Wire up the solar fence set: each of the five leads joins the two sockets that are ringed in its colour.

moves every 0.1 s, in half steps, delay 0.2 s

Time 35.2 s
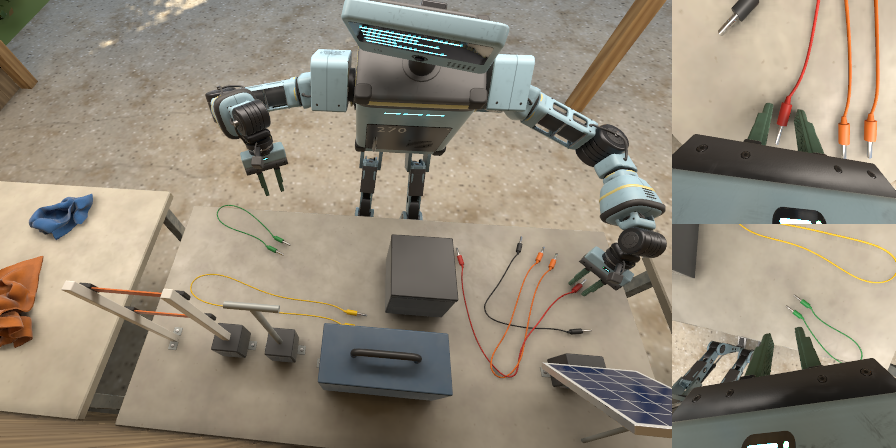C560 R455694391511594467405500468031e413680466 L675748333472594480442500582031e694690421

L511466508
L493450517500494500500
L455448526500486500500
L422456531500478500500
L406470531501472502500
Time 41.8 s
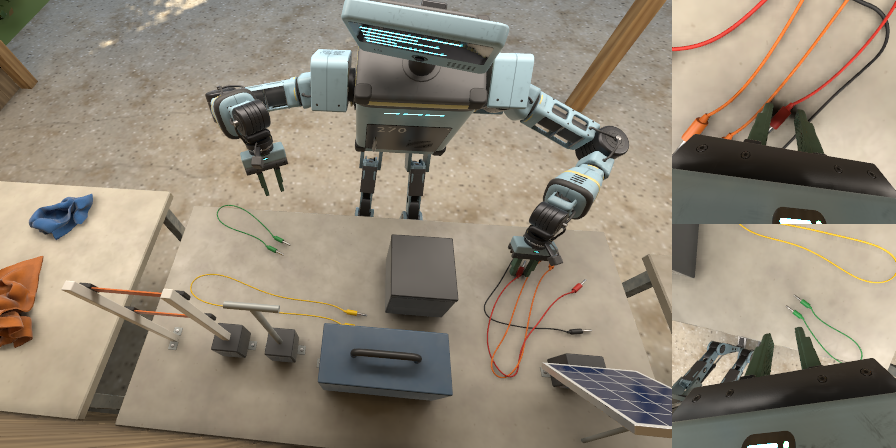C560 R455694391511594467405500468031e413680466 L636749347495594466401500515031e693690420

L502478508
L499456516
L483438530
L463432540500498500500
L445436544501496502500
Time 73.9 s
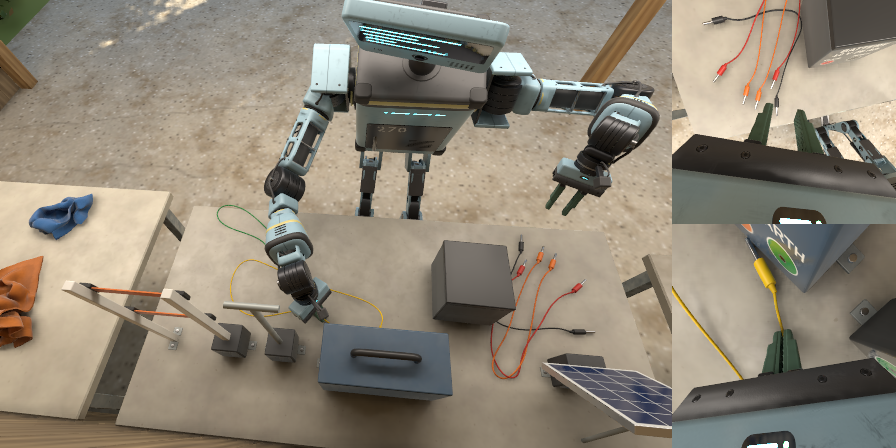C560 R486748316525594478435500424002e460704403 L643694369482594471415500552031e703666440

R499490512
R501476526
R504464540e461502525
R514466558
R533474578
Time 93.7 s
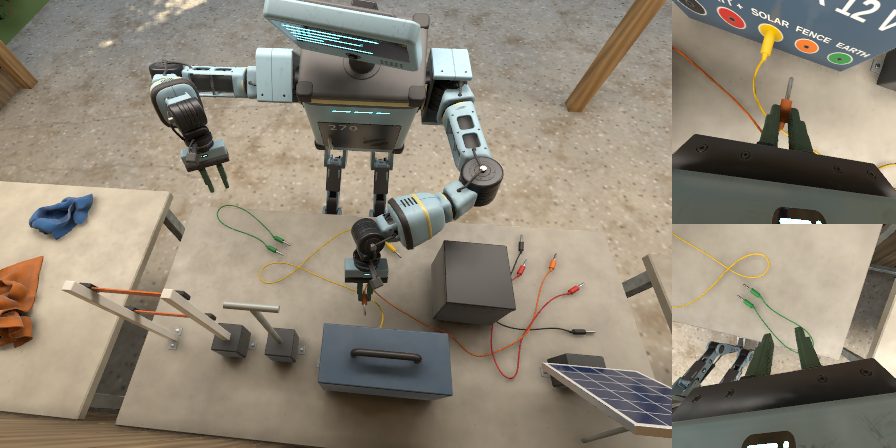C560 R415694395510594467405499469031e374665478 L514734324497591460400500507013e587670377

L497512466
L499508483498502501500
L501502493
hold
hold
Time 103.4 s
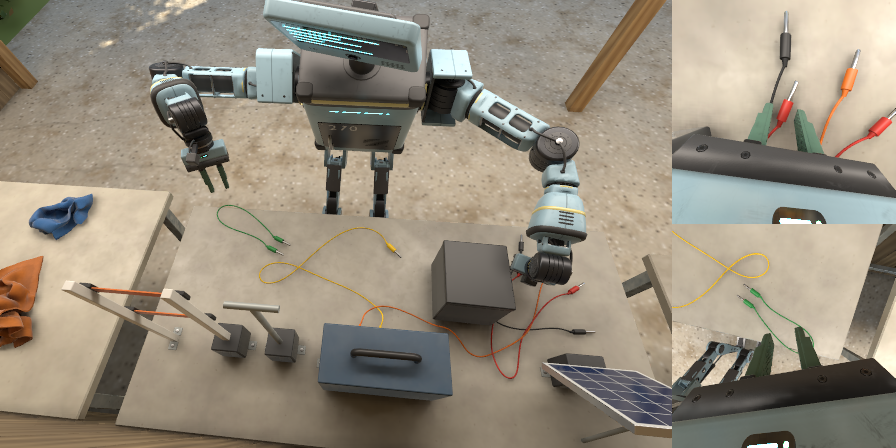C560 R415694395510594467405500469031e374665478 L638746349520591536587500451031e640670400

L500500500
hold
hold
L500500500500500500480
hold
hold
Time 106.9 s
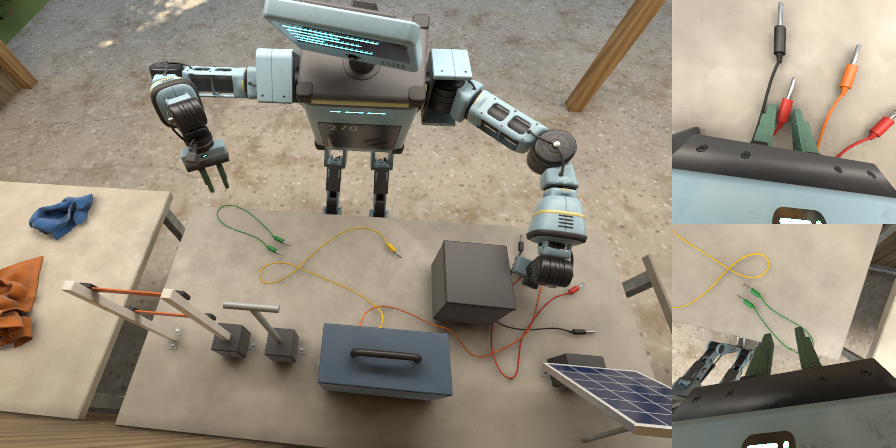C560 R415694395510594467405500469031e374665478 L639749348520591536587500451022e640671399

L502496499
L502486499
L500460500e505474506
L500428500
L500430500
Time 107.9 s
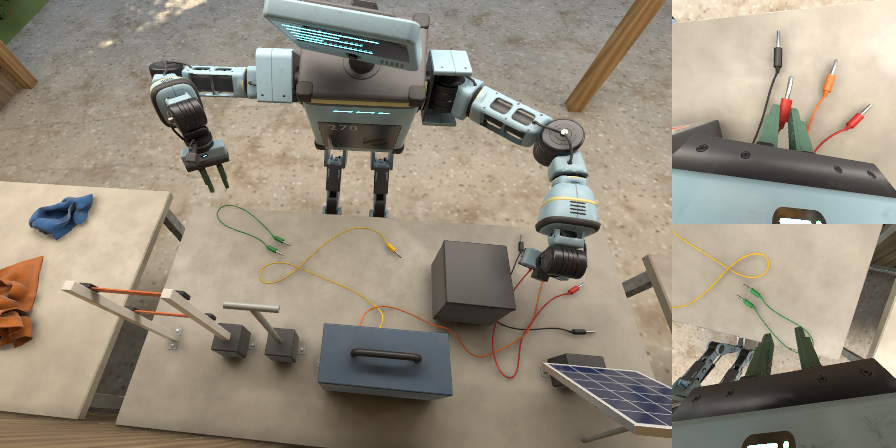C560 R415694395510594467405500469031e374665478 L639735347520591536587500451013e641665401

L501478488500510500500
L502456472500520500500
L500436458498528501500
L501428451500534500500
L497430448499536498500
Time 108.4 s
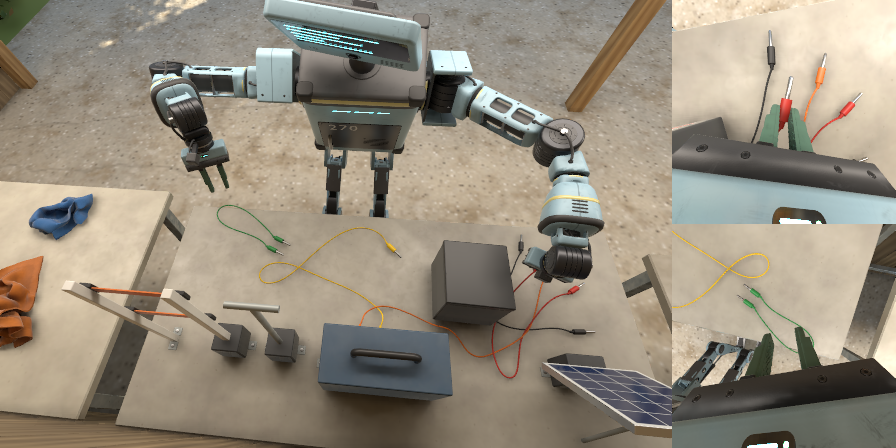C560 R415694395510594467405499469031e374665478 L640729343524591534582500442013e640663400

L494438450499538498500e465468477
L491446449500538500500
L489452450500538500500
L488464452499538498500
L487470453497536499500
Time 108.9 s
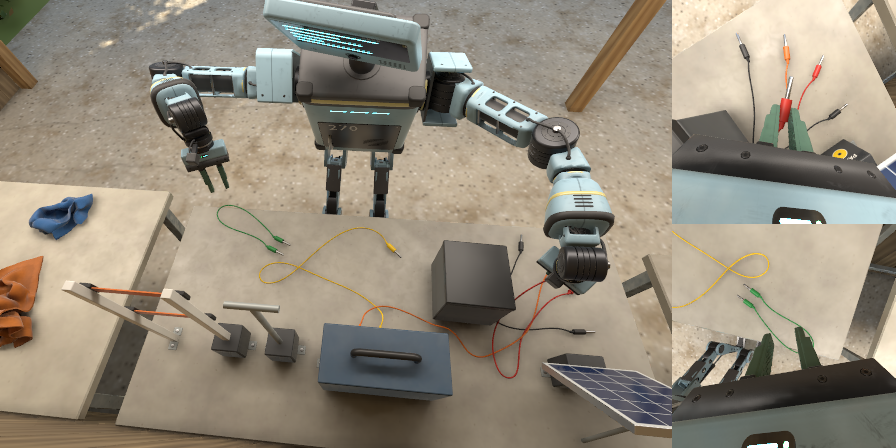C560 R415694395510594467405499469031e374665478 L638711329533591524557501418013e631656393

L484476452497536499500
L483480450500538500500
L479486450500538500500
L475488448499538498500
L471490449499538498500
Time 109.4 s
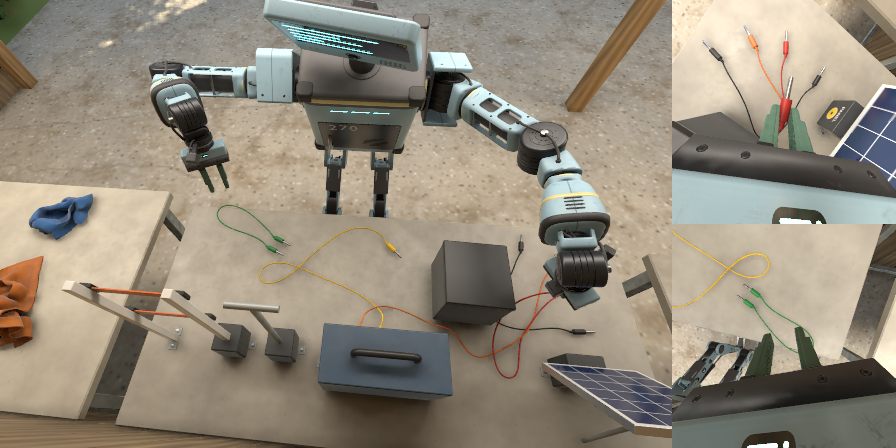C560 R415694395510594467405499469031e374665478 L634704316539591511525501403013e621654388

L470490450498536501500
L467490454498536501500
L462492458499538498500
L456492463499538498500
L453492471500538500500
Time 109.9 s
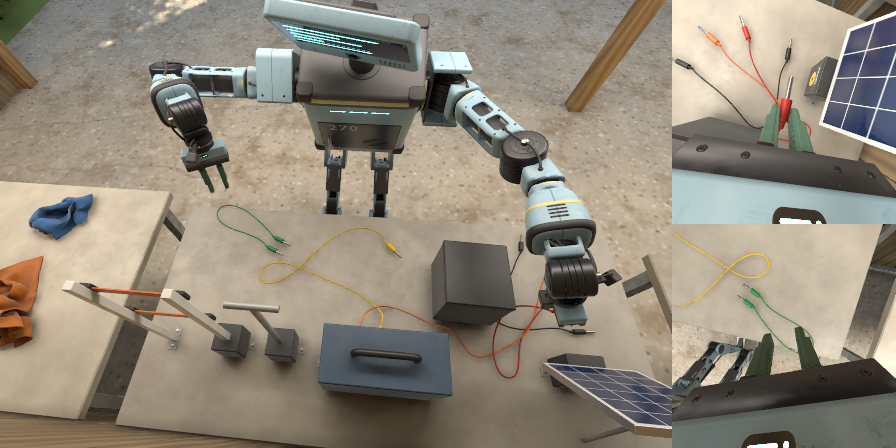C560 R415694395510594467405499469031e374665478 L625702302540591496489500401013e609655382

L448490480500538500500e503482505
L442488490498536501500
L436490500498536501500
L429490505500536500500
L422490508500538500500
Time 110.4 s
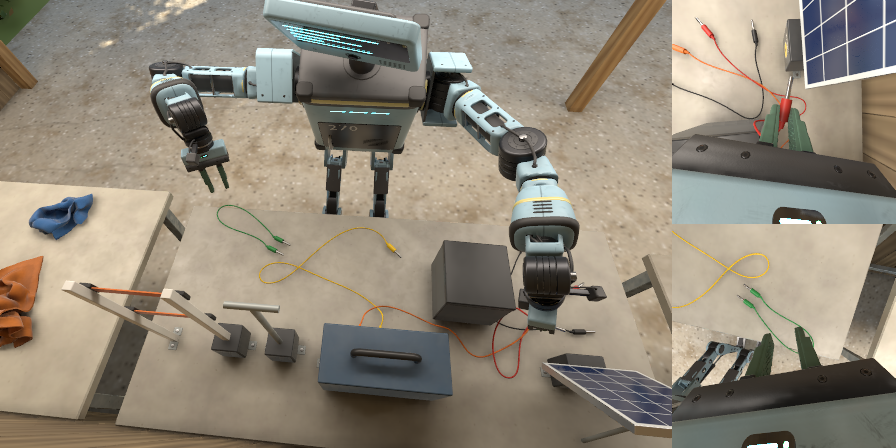C560 R415694395510594467405500469031e374665478 L611699297536591481455500411013e607652382

L417490513501538502500e508482507
L415494516501536502500e502482504
L410494516500536500500
L404498517500538500500
L398504518500538500500
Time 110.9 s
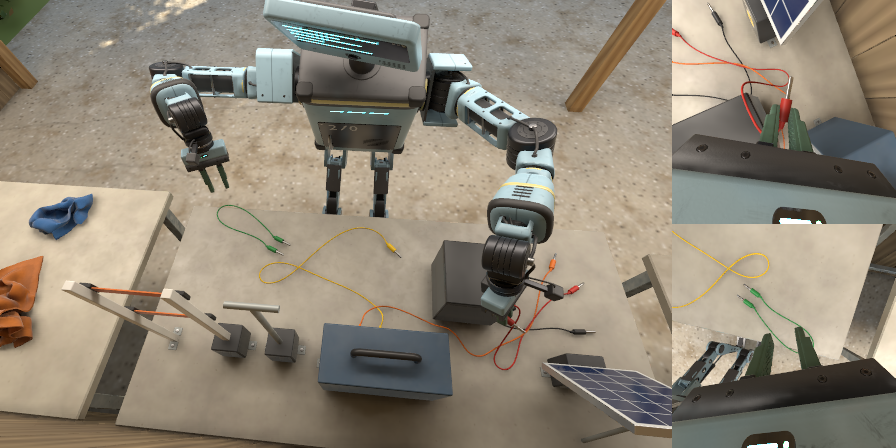C560 R415694395510594467405500469031e374665478 L589697300527591470427500432013e611647385

L394506519500536500500e474494492
L395508521502536499500e470496492
L406512525500536500500e476498491
L418522528500536500500e489504496
L432540530501538502500e500514496
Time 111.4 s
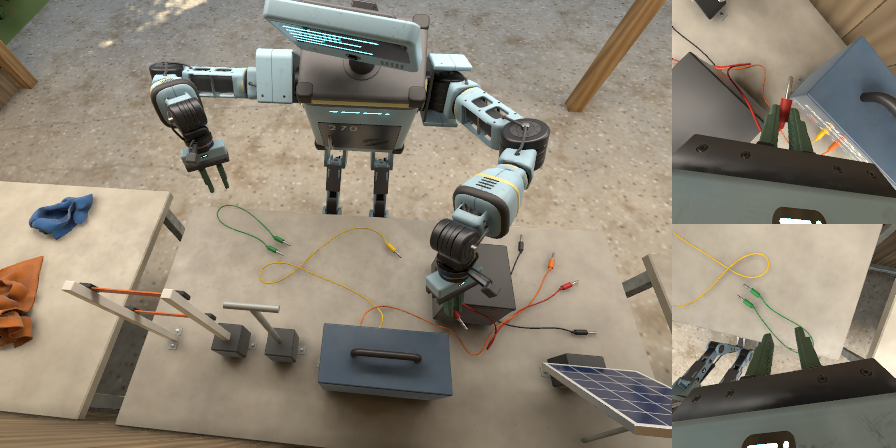C560 R415694395510594467405500469031e374665478 L561698305516591463408500462013e606646383

L445568533503536501500e508526494
L456582530500532500500
L465596528500530500500
L473602522500526500500
L476600516500522500500e496546491
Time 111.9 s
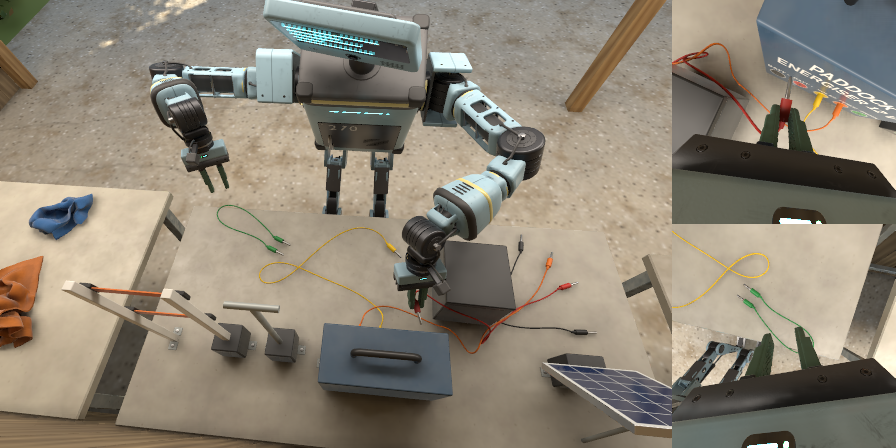C560 R415694395510594467405500469031e374665478 L545714314502592460400500494013e605651382

L482588500500516500500e484540490
L487568486500512500500e483536493
L493542477500508500500
L497522475
L499508483
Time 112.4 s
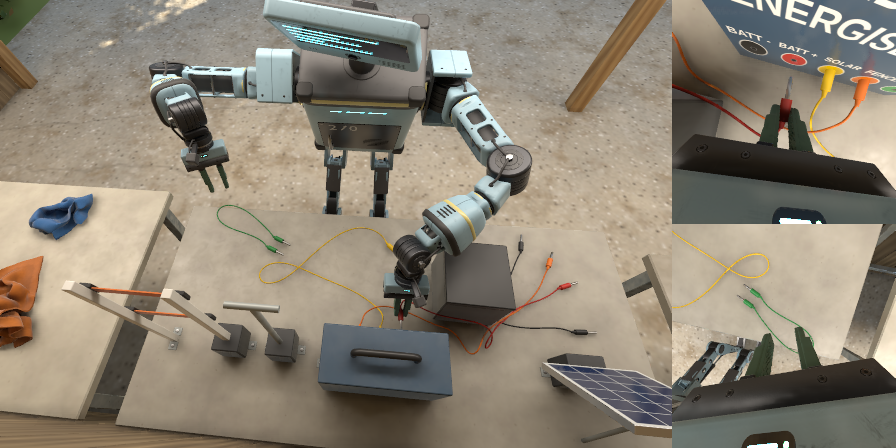C560 R415694395510594467405500469031e374665478 L539736315496592461401500511013e603663379

hold
hold
hold
hold
hold
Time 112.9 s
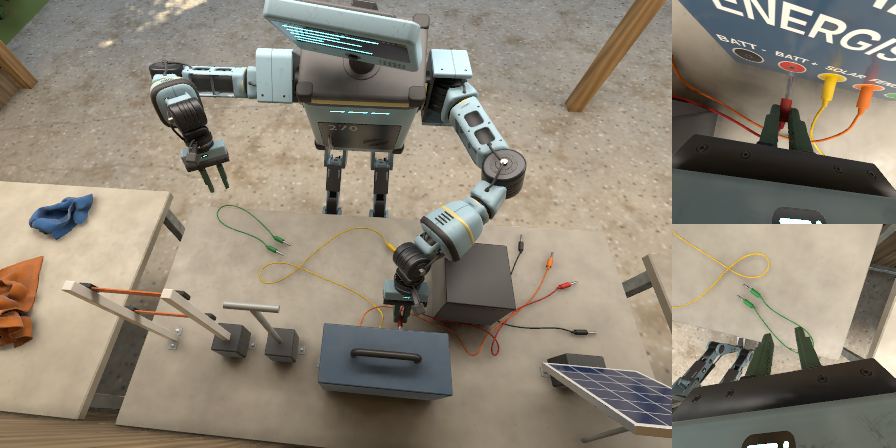C560 R415694395510594467405500469031e374665478 L539739312495592461401500512013e601666379

L502500495500504500500
L505502491
L502502490502502499500
L499500489
L499498489
L499500489
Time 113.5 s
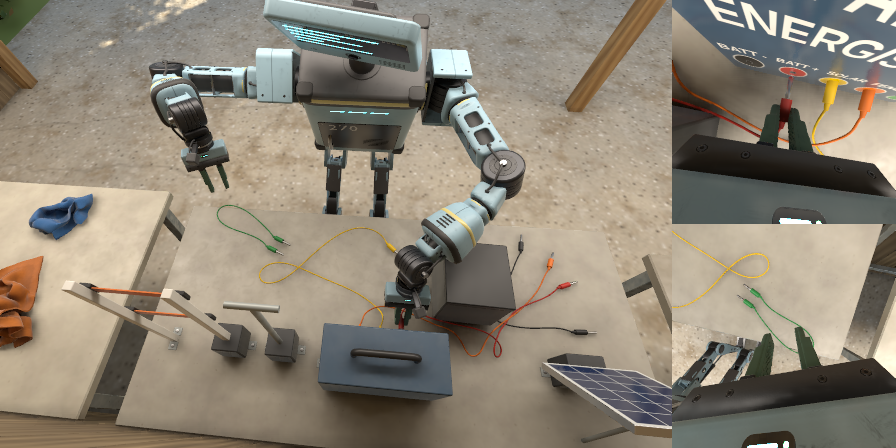C560 R415694395510594467405500469031e374665478 L540740310495592461401500514013e600667379

L498500487
L498500486
L499498483
L498498481
L498498481498500501500
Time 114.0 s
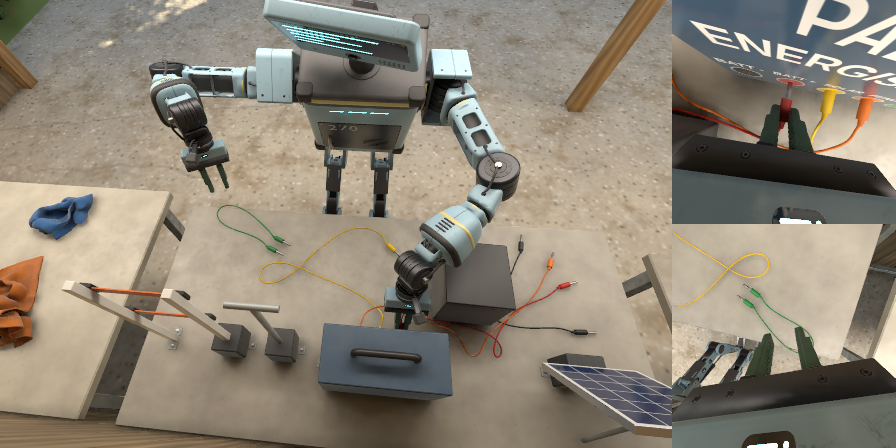C560 R415694395510594467405500469031e374665478 L539740307495592462401500514013e598668378

L498498481
L498498481
L498498477
L498498472
L497498470
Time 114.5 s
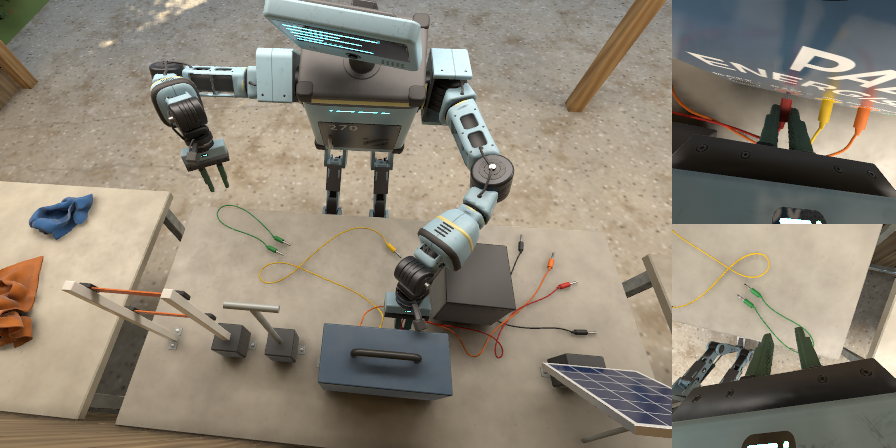C560 R416694396510594467405499469031e374665478 L539740304495593463401500514013e595669377

L496498469
L497498470
hold
hold
L499498480
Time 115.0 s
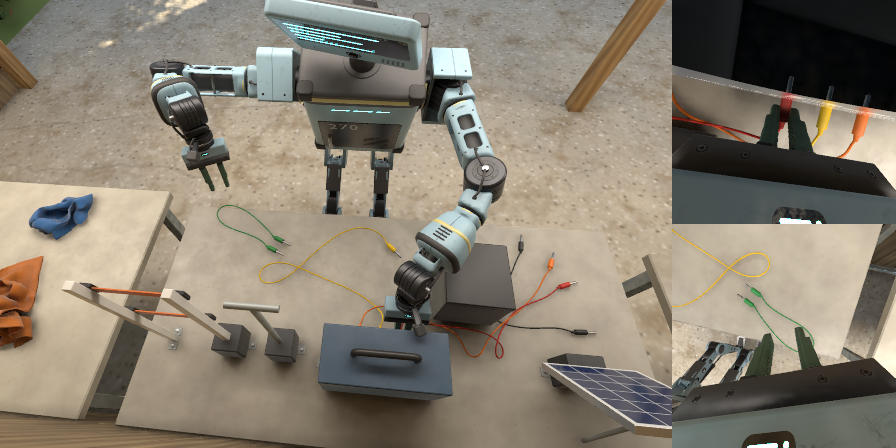C560 R416694396510594467405499468031e374665478 L538740302495593464401500514013e591671377

L500498491e511488499
L501498497
L501496502
L499496503
hold
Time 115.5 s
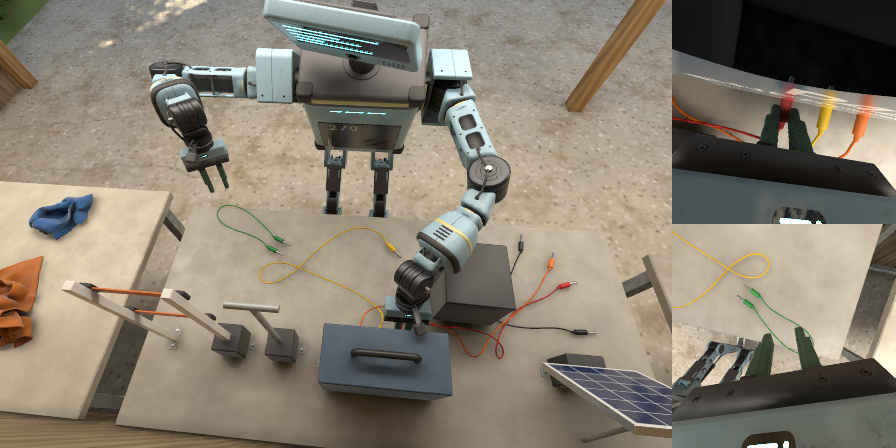C560 R415694395510594467405500469031e374665478 L538740302495593463401500514013e593669377

hold
L499496503498500501518
hold
hold
hold
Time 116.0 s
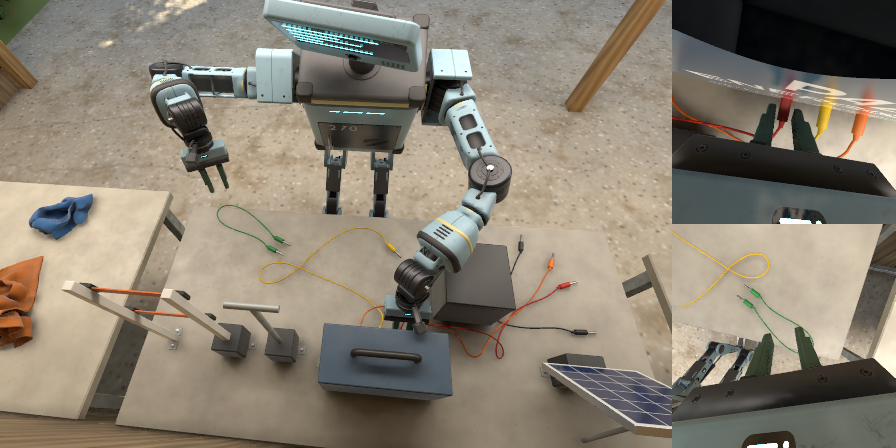C560 R415694395510594467405500469031e374665478 L538740302494592462401500514030e593669377

L502490504
L502466514
L506440526500496500500
L508420536502488499500
L517410541502480499500e531436514
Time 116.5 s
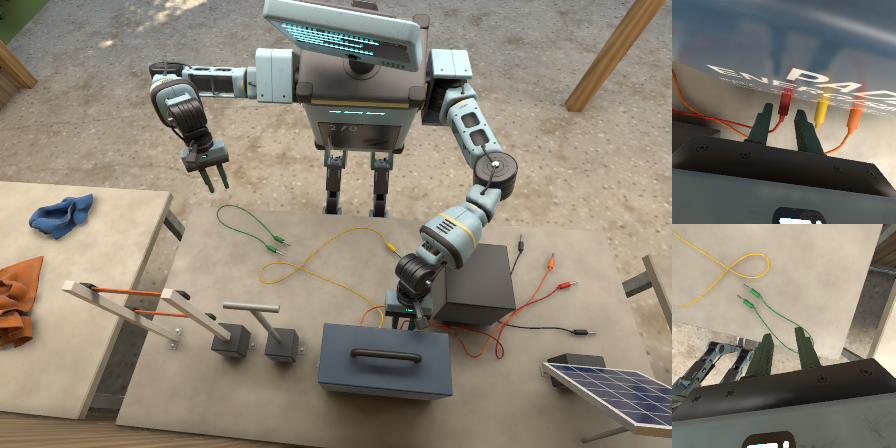C560 R415694395510594467405500469031e374665478 L539734304494592461401500514031e596667378

L527408538501472502500e532438516
L539412535501468502500e533446518
L551418529503466501500e534452519
L564424523503464501500e535456523
L574434516502464499500e538466524
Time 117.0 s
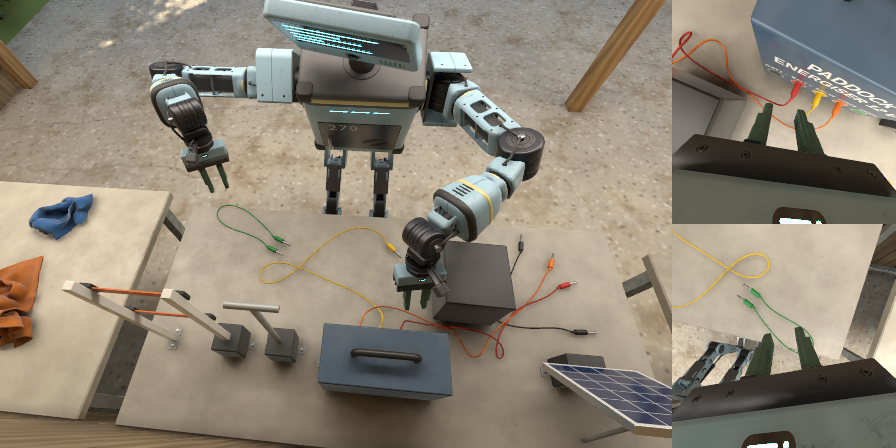C560 R415694395510594467405500469031e374665478 L545712313502592461400500494031e605652382

L583450511502464499500e540478523
L588460507500464500500e541478525
L593472504500464500500
L597486503503464501500
L598498502503464501500
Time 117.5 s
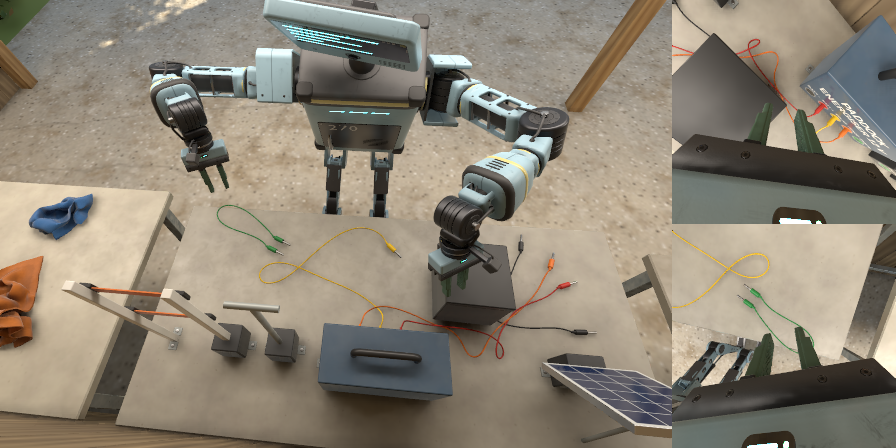C560 R415694395510594467405500469031e374665478 L566696317515592464408500460031e616643388

L598504500500464500500
L598512500500464500500e533506518
L596518501500464500500e530508517
L594522502500464500500e527510514
L595528504500464500500
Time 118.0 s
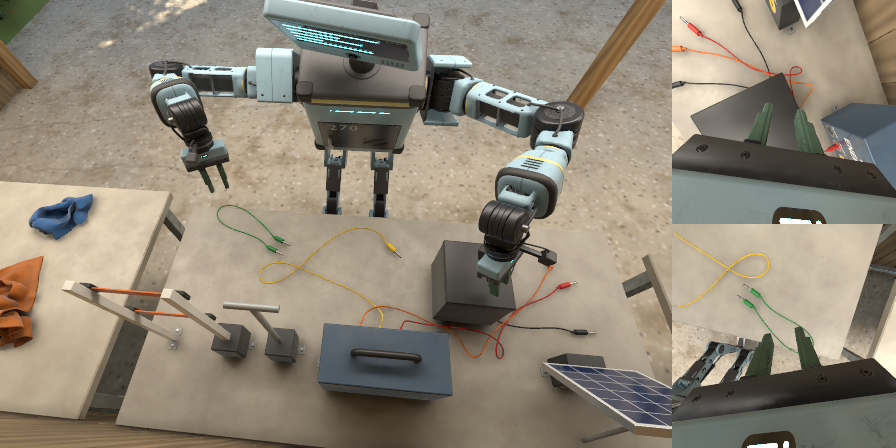C560 R415694395510594467405500469031e374664478 L595696317527592473430499429031e627644394

L594530506500464500500
L591536510502464499500
L589538511502464499500
L588540513500464500500e520520510
L587544516500464500500e519516513
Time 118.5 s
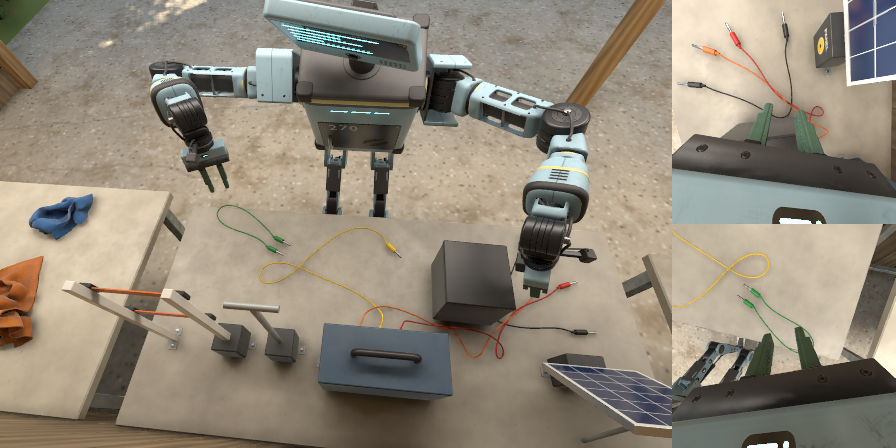C560 R415694395510594467405500469031e374665478 L618703319534593483455500411031e634649398

L585544520500464500500
L584546522500464500500
L583552525500464500500
L580552528500464500500
L578554534500464500500
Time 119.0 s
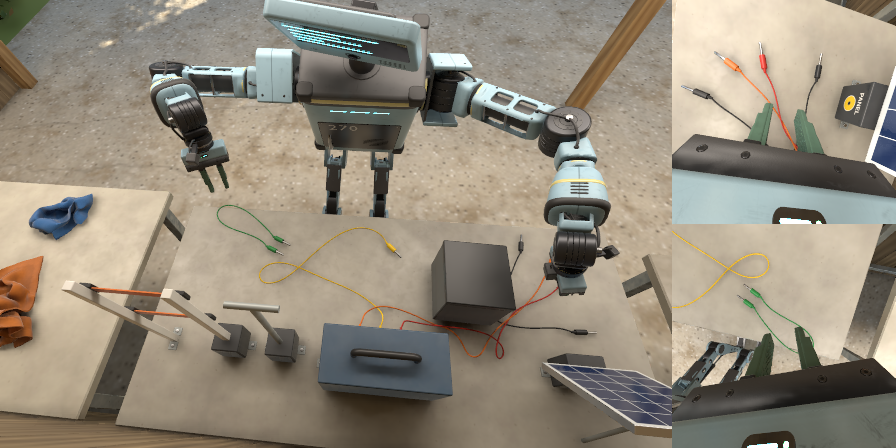C560 R415694395510594467405500469031e374665478 L642715324538593496488500401031e640655401

L571554533500468500500
L558550530500472500500e509516509
L542540524499478498500
L525528515499486498500
L513518509500492500500
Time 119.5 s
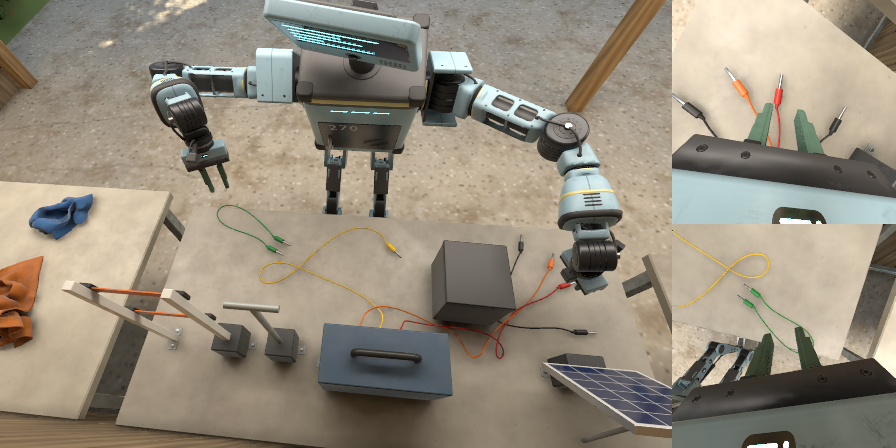C560 R416694395510594467405499469031e374665478 L663731333537593508522500402031e644662404

L506508504
hold
hold
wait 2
L499522503
L500544504500502500500
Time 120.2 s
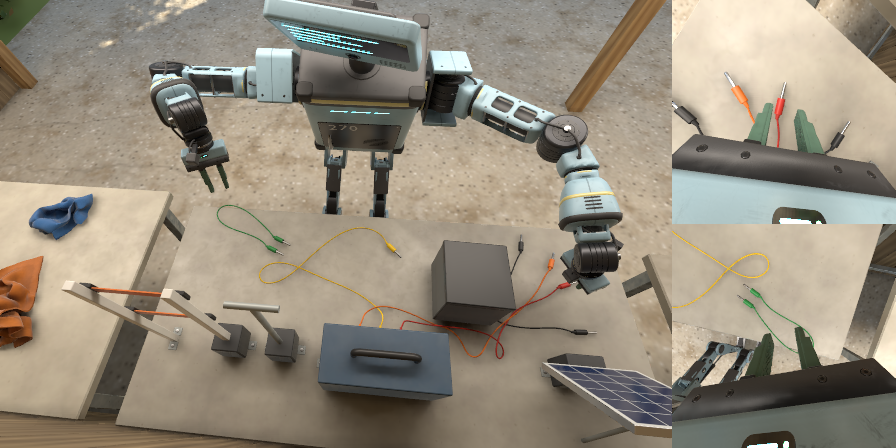C560 R415694395510594467405500469031e374665478 L666734335537592510527500404031e644664404

L500556504
L499556503500502500500
L498546501
L500530500500502500500
L500516500
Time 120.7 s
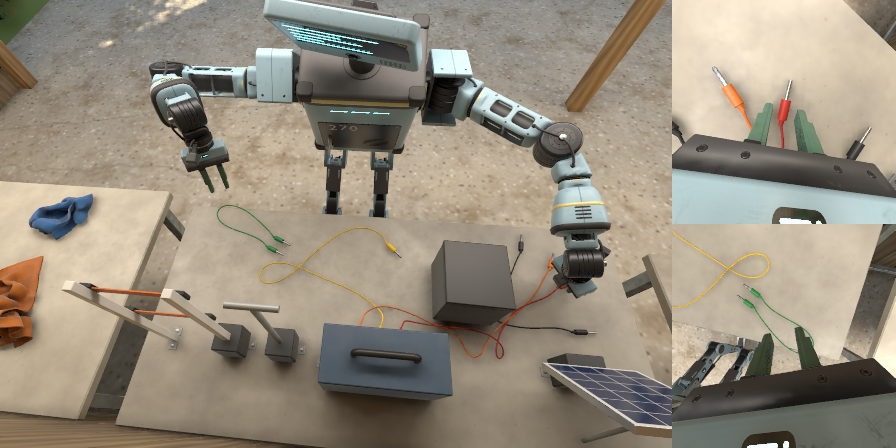C560 R415694395510594467405500469031e374665478 L666746336537592510526500403031e644669403

L500506500
hold
hold
L500504500500500500469
hold
hold
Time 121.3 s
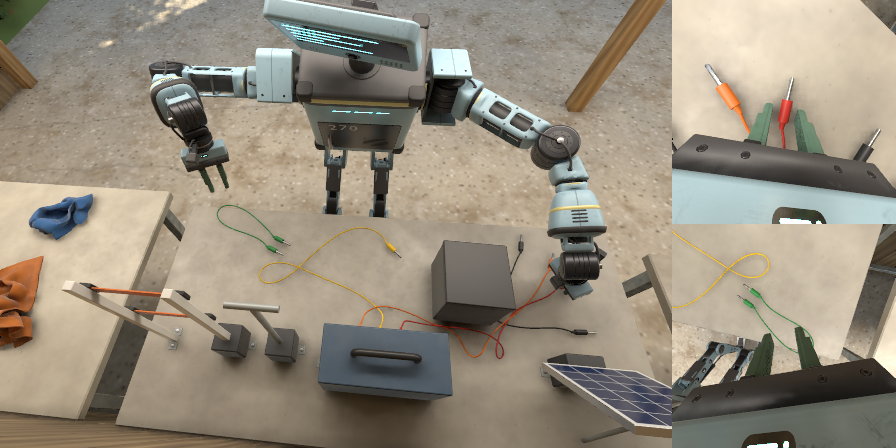C560 R415694395510594467405500469031e374665478 L666749336537592510525500403031e643671403

hold
L501498497
L502486499
L500460500
L498428501e510464513
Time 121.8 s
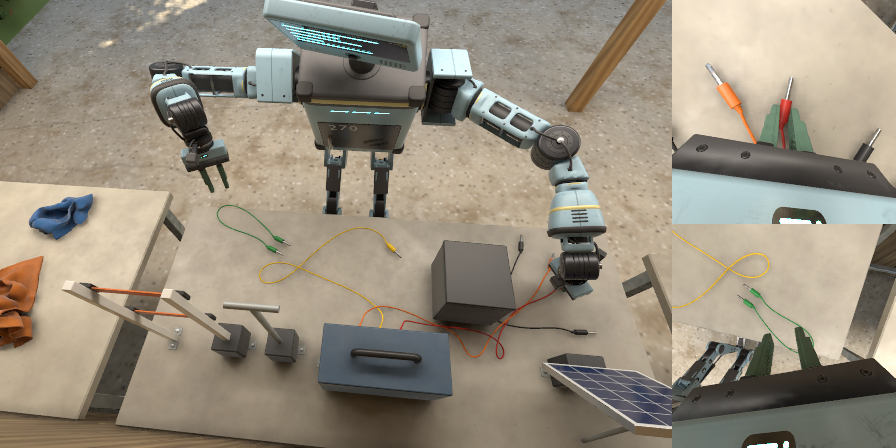C560 R415694395510594467405500469031e374665478 L666749336537592510525500403013e643671403

L501430502
L501462502
L500490500
hold
hold
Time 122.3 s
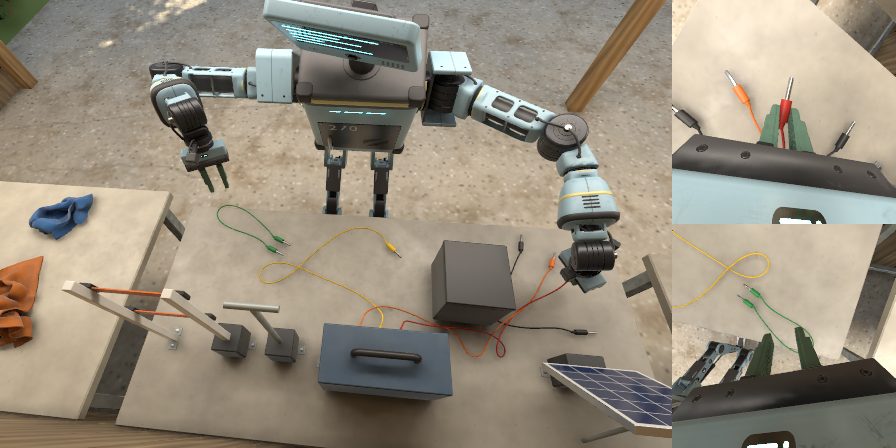C560 R415694395510594467405500469031e374665478 L666735336537592510525500403013e645664405

hold
L497498508500508500500
L493498519500518500500
L491496528500528500500
L488494535500534500500
L484494536500536500500
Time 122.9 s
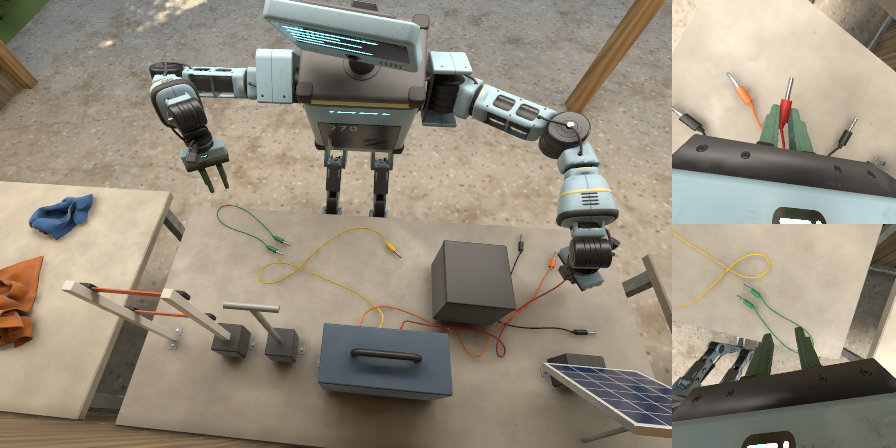C560 R415694395510594467405500469031e374665478 L665735337538592507518500402013e648664409

L481494535500536500500
L481494534501536502500
L481494534501536502500
L479496534500536500500
L478498533500536500500
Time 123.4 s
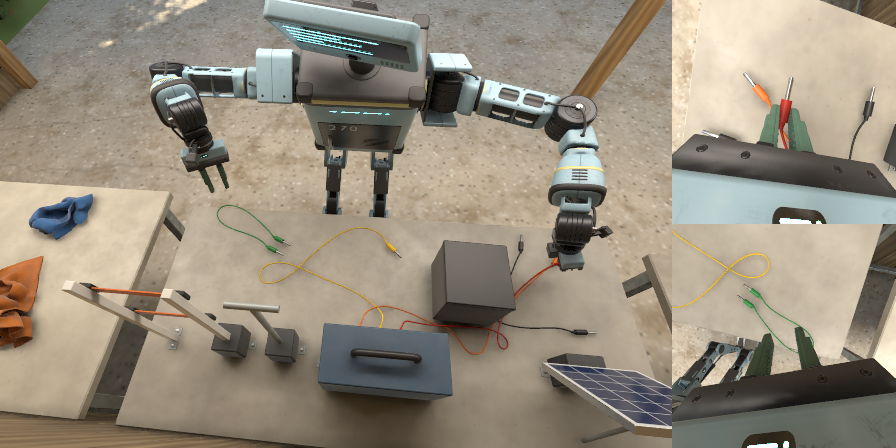C560 R415694395510594467405500469031e374665478 L661733347538592494485500401013e657665424

L477498531500536500500
L475498532500536500500
L473500531500536500500
L472502529500538500500
L469502528500538500500
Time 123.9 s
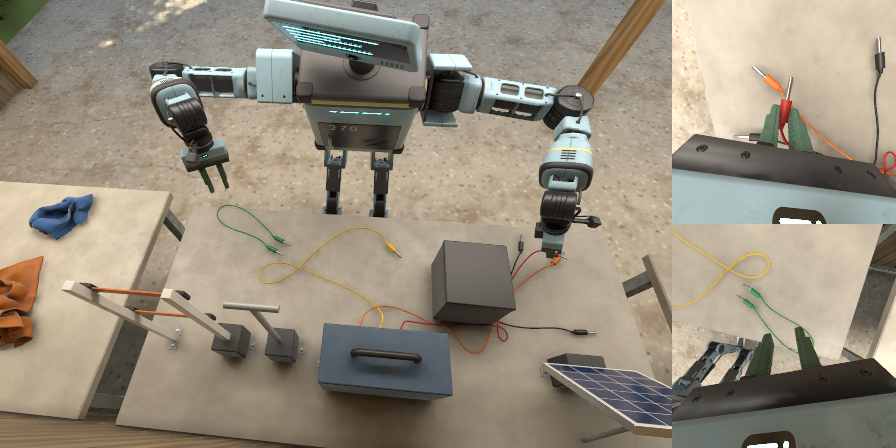C560 R415694395510594467405500469031e374665478 L654732356533592481452500412013e663669438

L465502530500536500500
L461502530500536500500
L457504527500536500500
L455504526502536499500
L454504524502536499500e499518525
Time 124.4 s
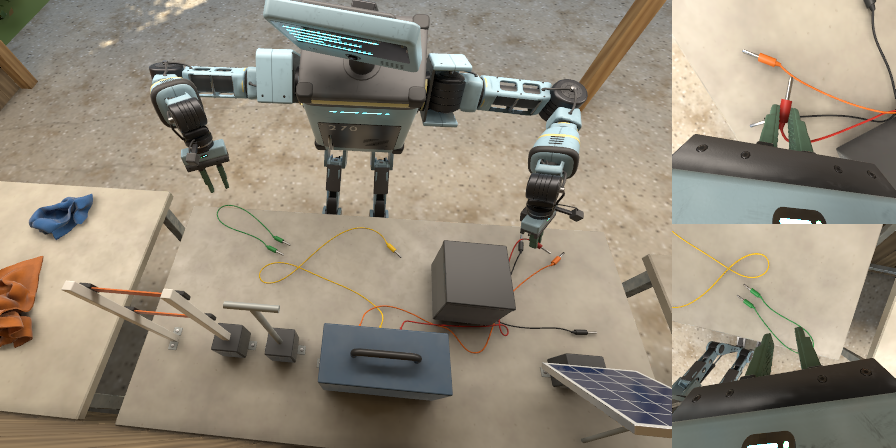C560 R415694395510594467405500469031e374665478 L645732364525592471424499435013e665673450

L451504523501536502500e501516521
L447504519501536502500e501508515
L445506520502536499500
L441502515500538500500
L435506513500538500500
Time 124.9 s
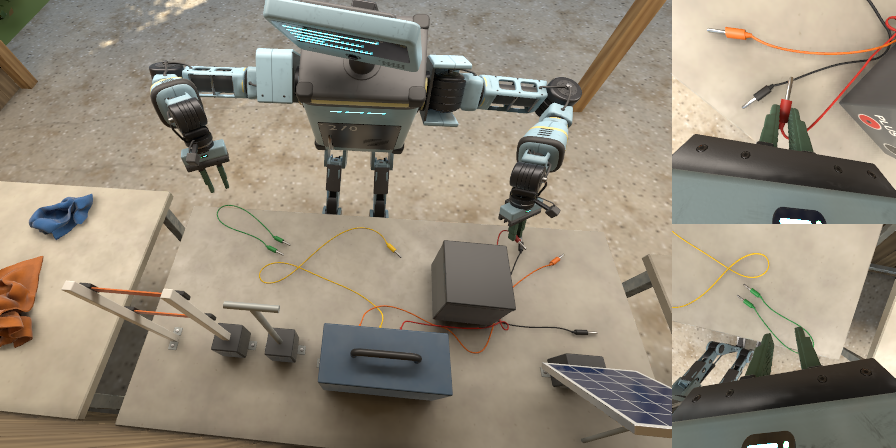C560 R415694395510594467405500469031e374665478 L633733370514593465408500461013e665676456

L431504509500536500500
L426504507500536500500
L424506503500536500500
L436512491500528500500
L452518479501520502500
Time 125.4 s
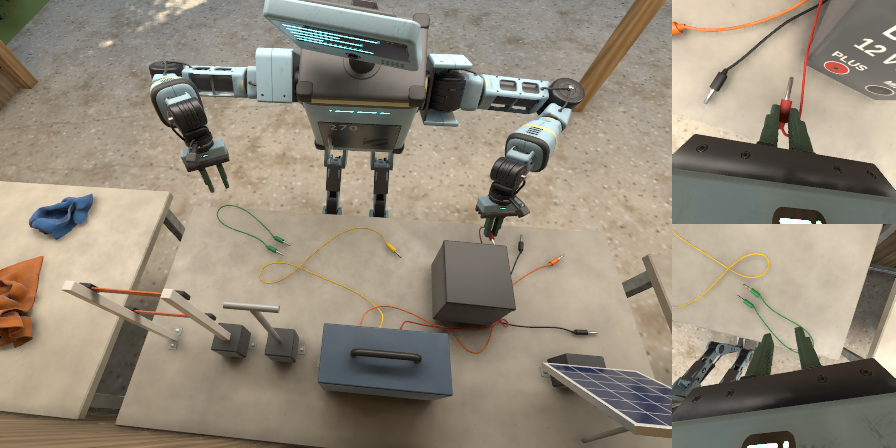C560 R415694395510594467405499469031e374664478 L614734374501593462400500499013e665674451

L474518473501512502500
L491514476
L499508485
L501502493
hold
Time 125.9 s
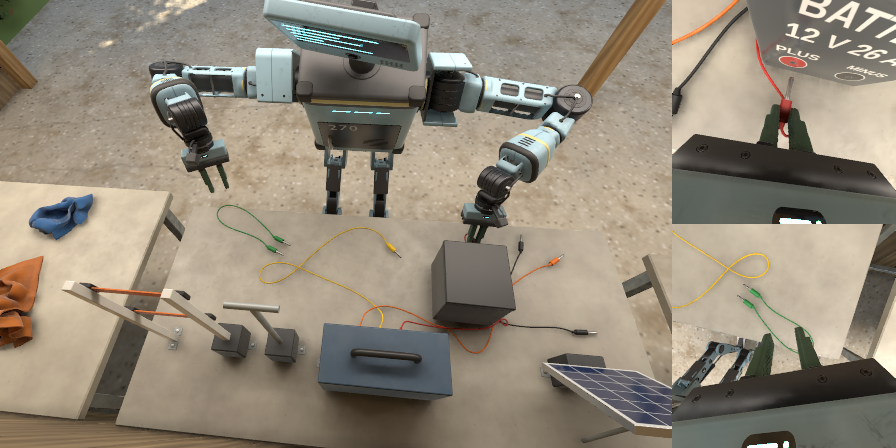C560 R415694395510594467405500469031e374664478 L603739369494593463401500516013e663669439

hold
hold
L501498493
L502498486501502497500
L499500485
L498500487
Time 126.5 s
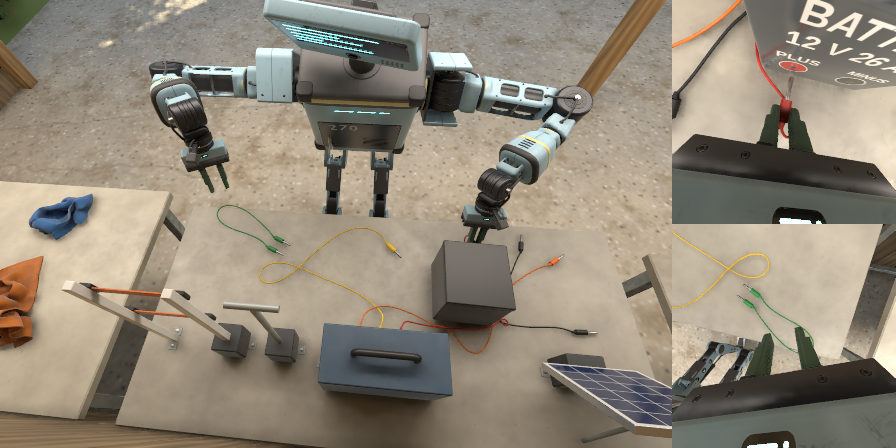C560 R415694395510594467405500469031e374664478 L603739367494593463401500516013e663669438

L499500489
L499500489
L498500487
L497498484
L496498482
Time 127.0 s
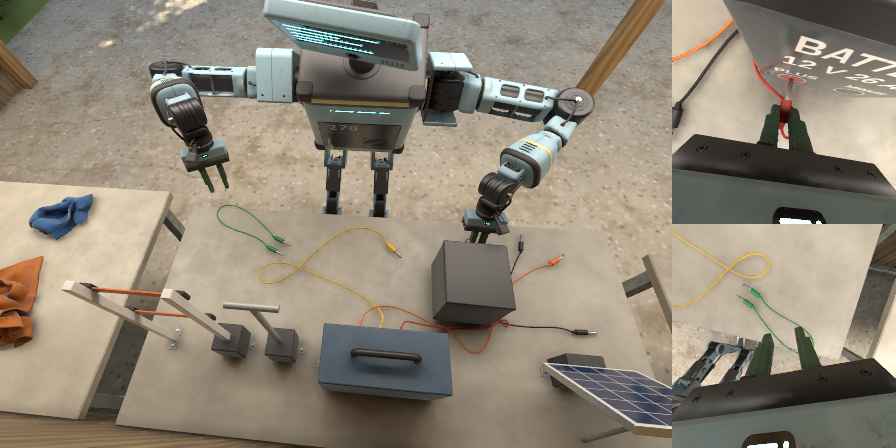C560 R415694395510594467405499469031e374664478 L603739364494593464401501517013e662668434

L498498481
L497498479
L497498479
L496498478
L496498473
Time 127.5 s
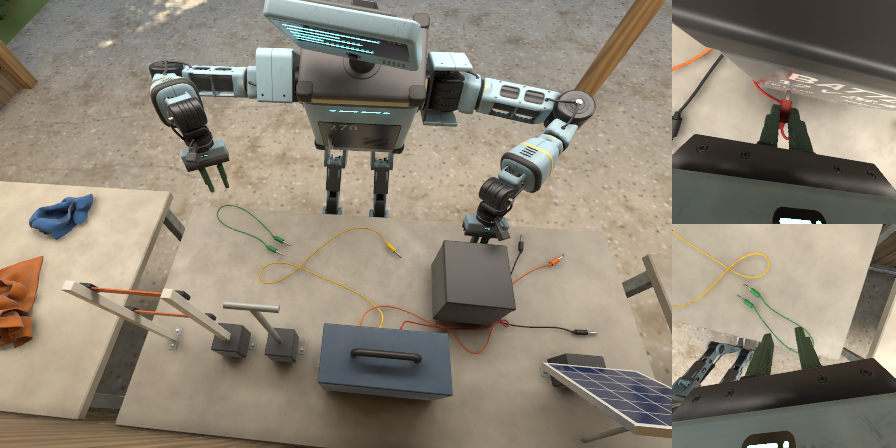C560 R415694395510594467405499469031e374664478 L602739360495593465401501517013e660667430

L495498471
L496498469
L496498469
L495498467
L494498465
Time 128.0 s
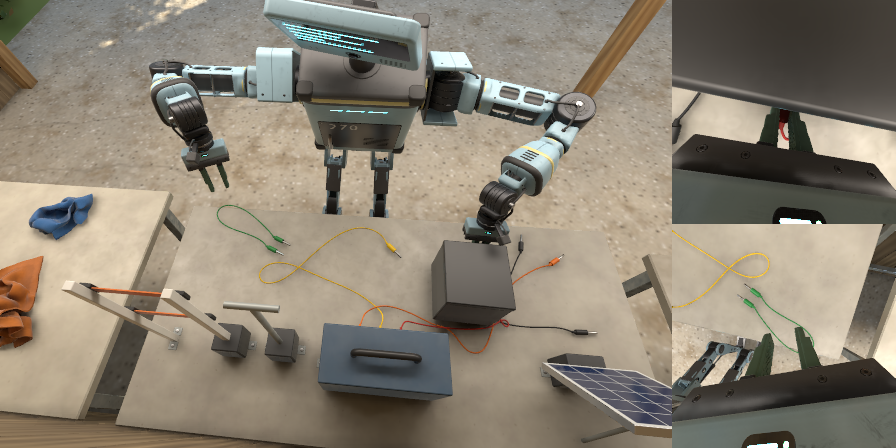C560 R416694396510594467405499468031e374664478 L602739357495594466401501516013e659666427

L495498467
L498498477
L498498487
L498498492
L498498496
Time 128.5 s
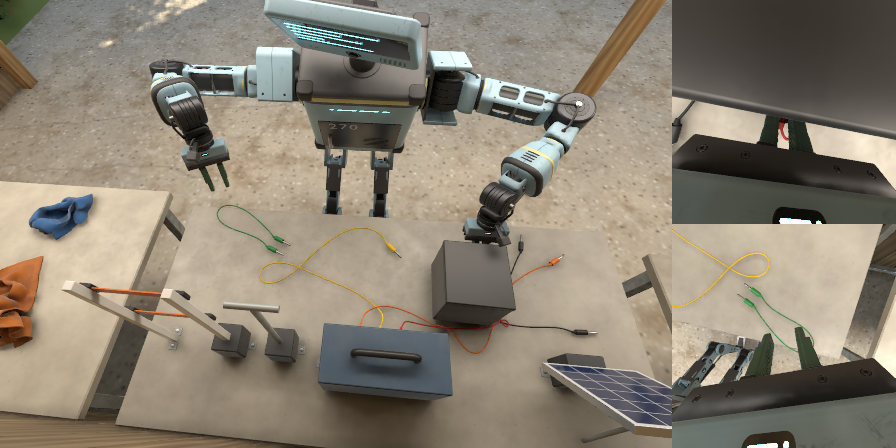C560 R416694396510594467405499469031e374664478 L602739357495594467401501516013e658666426

L498498496
hold
hold
L499496498496500502518
hold
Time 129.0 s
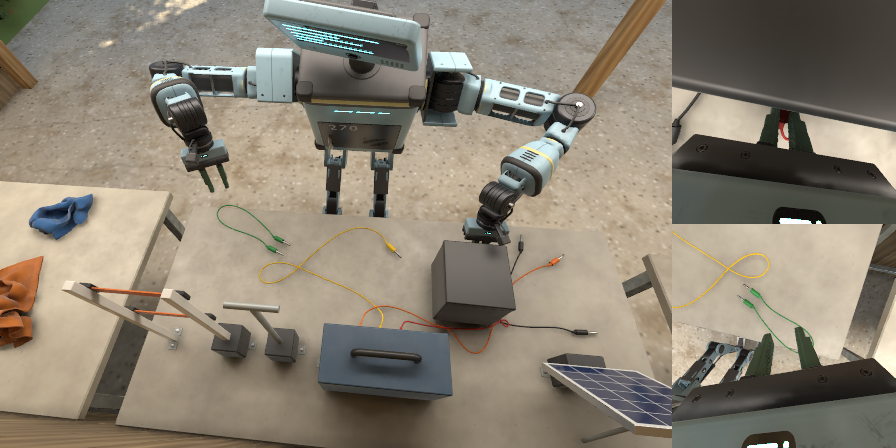C560 R415694395510594467405499469031e374664478 L602739357495594465401501516013e659667427

hold
hold
L501490506
L502468513
L517452516500494500500
